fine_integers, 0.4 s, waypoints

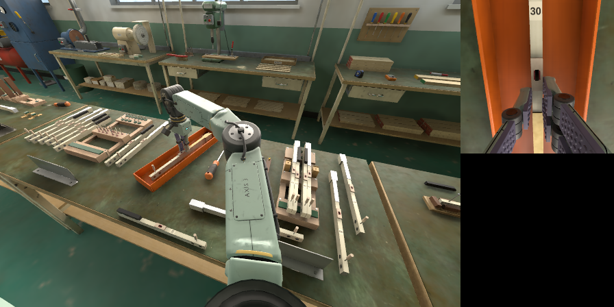R 738 433 45, 0 0 -100, 28 96 0, 12. Base. Camera 235 29 539, 71 26 -66, 34 -94 0
73777,43328,4486,4413,31081,-25,1165,0,0,0

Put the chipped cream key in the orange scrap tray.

73692,43270,4222,4408,31113,-44,2484,-27,-17,-2
